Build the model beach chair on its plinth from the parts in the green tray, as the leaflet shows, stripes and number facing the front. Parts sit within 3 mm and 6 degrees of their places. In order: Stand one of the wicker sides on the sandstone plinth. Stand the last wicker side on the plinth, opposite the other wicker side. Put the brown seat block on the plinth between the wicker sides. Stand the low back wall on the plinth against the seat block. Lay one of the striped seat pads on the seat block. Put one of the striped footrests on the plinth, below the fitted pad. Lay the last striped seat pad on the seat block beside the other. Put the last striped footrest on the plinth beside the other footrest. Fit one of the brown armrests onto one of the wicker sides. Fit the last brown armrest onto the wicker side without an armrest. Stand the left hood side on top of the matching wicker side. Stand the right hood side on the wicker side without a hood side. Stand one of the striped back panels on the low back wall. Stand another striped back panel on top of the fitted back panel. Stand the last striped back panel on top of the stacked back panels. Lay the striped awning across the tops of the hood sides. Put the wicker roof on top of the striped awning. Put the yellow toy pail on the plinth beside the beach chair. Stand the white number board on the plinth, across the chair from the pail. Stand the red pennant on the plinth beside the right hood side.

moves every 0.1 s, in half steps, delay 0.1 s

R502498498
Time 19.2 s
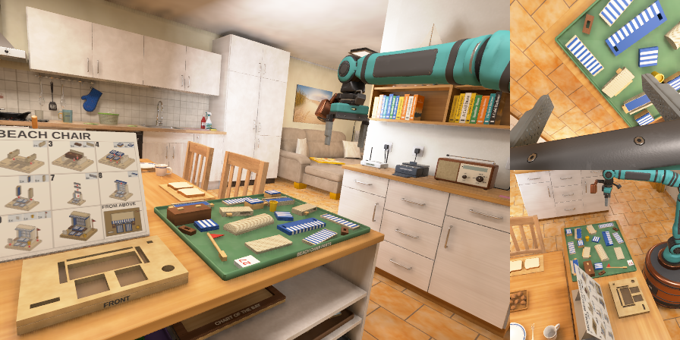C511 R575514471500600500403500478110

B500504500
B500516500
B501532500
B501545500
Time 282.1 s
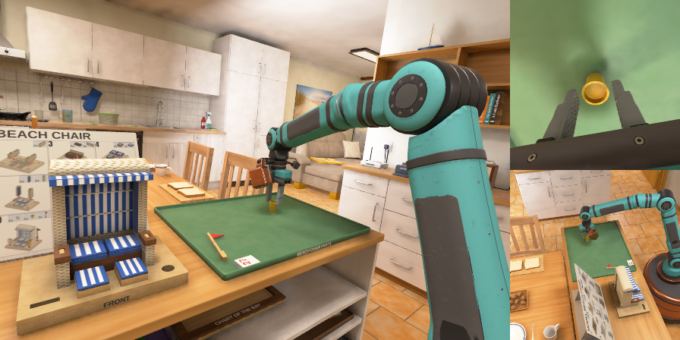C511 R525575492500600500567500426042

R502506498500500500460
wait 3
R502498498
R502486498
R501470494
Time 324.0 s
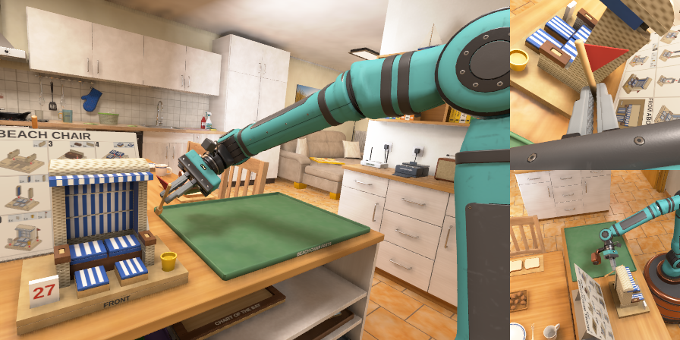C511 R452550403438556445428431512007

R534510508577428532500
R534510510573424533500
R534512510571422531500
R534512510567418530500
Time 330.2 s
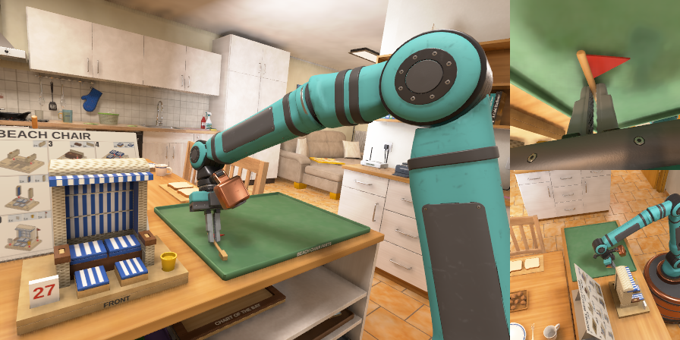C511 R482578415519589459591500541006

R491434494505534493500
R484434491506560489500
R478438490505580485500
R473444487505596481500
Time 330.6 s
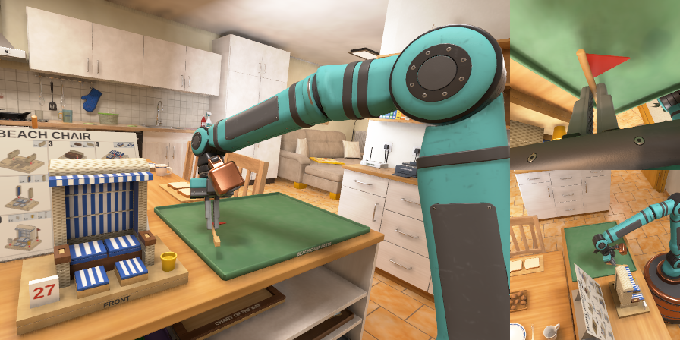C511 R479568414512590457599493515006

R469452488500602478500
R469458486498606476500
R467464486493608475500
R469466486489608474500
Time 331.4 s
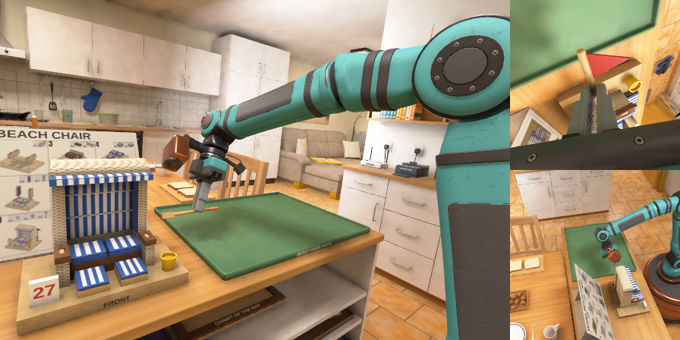C511 R469557410484586451546463420006

R467476488468602469500
R469478486463600468500
R469478486459600467500
R469480486455598468500
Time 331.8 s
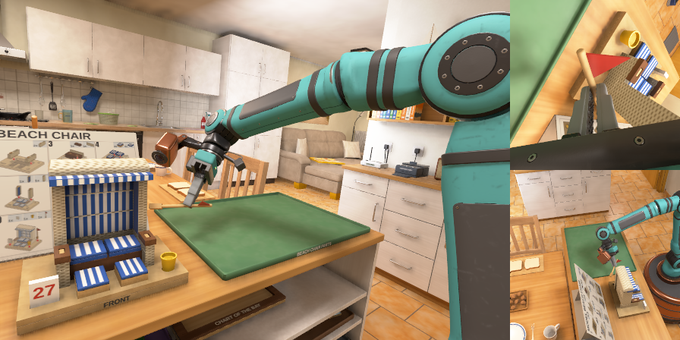C511 R463554408469580448490443418006

R471480487451596467500
R471480487449592467500
R469482488445590466500
R469484486441586466500
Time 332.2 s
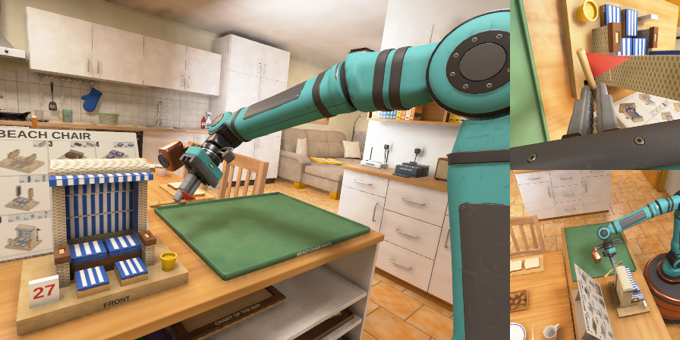C511 R458551406456572446443432455006

R469486488436584465500
R469486488432582464500
R471486487430580464500
R471488487426576463500
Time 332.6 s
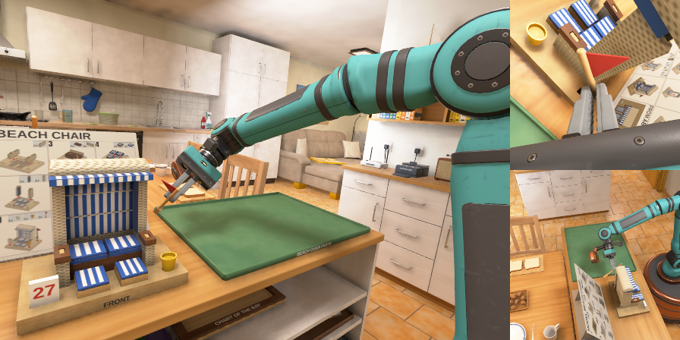C511 R452550404444562445421440513006

R471490487424572463500
R471494489424566465500
R473496489427558469500
R478500490436548473500
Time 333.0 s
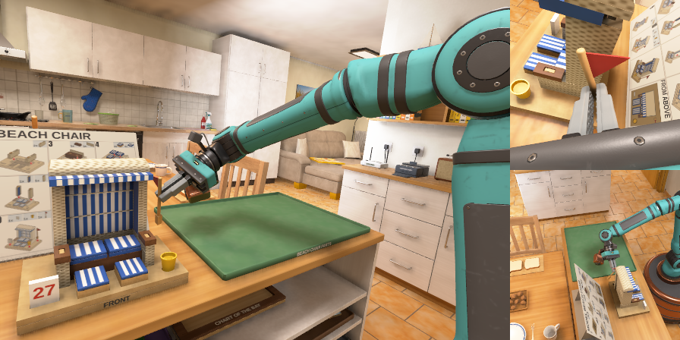C511 R447549402434551445427472562006

R482504491445538478500
R489510494463526485500
R495514497476516490500
R500512498
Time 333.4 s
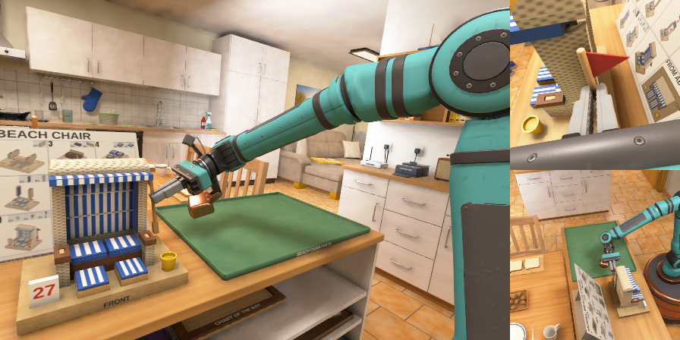C511 R445550401429544445438497578006

R502508498495504497500
hold
hold
R502496498500500500500
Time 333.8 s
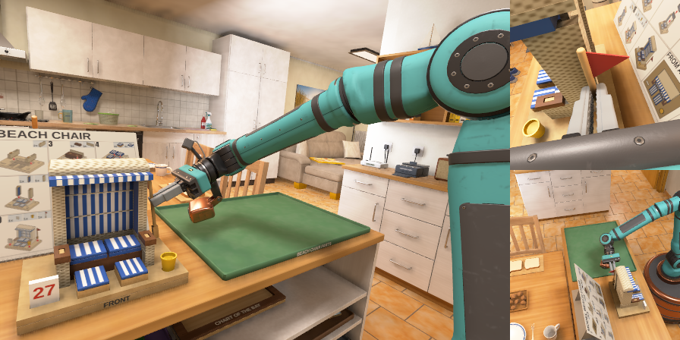C511 R445552401429544445439500579006

hold
hold
R500492498497502505500
R500488498494504509500
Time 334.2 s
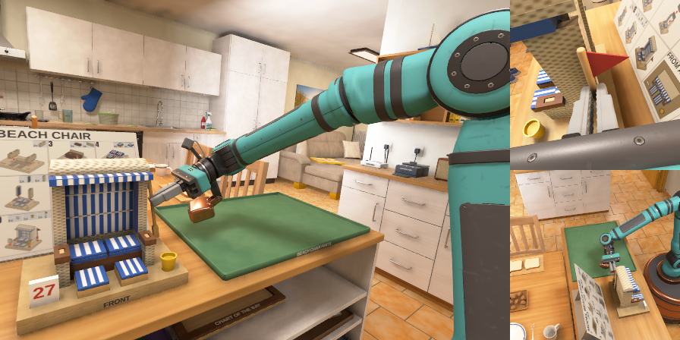C511 R445551401429544445439500579006

R499494496492504512500
R499504496494504511500
hold
R502506498497502505500
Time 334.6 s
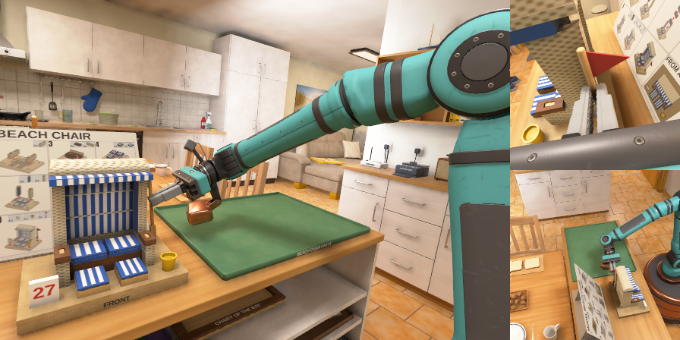C511 R444552401425537445441499581007

hold
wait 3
R502498500
R502502500
R502506500500498500500
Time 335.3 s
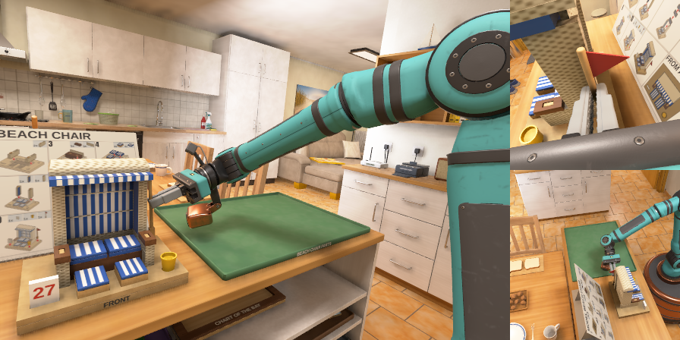C511 R444552401425536445441500581007

R502510498
R502512498
R502512498
R502514498
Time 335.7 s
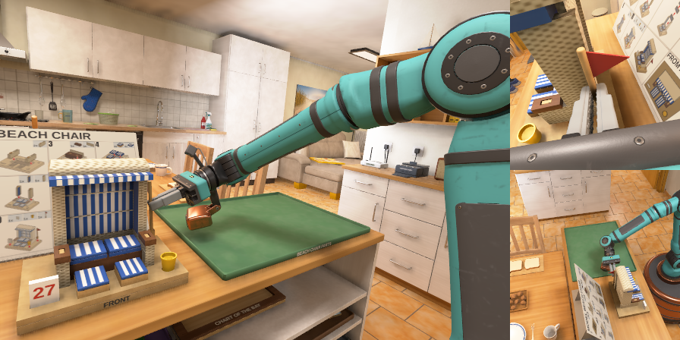C511 R444554401425536445440499580007

R502518500
R502522498
R500498500500500500500
R500498498502500498500
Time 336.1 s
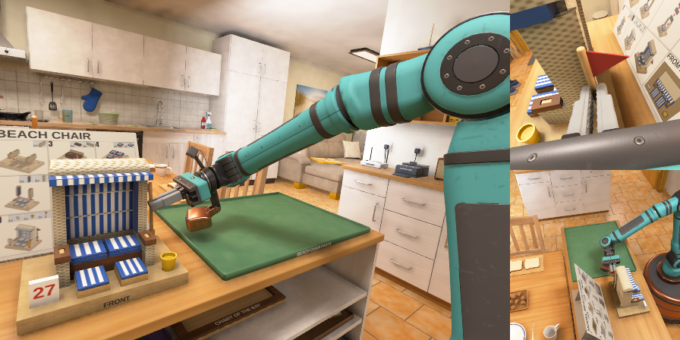C511 R444554401424534444441499580007

hold
R502496498
hold
hold
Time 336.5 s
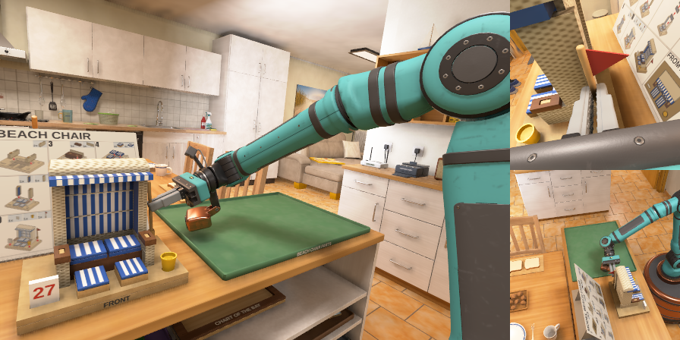C511 R444554401425535445441499580007

R504492497502500500500
R504486497
R504484497
R502486500
R502490500
